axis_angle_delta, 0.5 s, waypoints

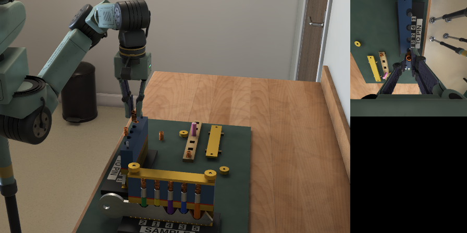R 524 -37 186, 1 1 -100, -99 15 0, 11. Base. Camera 616 -1220 744, 1 90 -44, 100 0 2

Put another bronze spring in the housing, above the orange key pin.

position: -0.1 -0.3 -1.1; rotation: -0.83 0.56 0.02 0.4; gripper: 0.8
base: 0.0 0.0 0.0
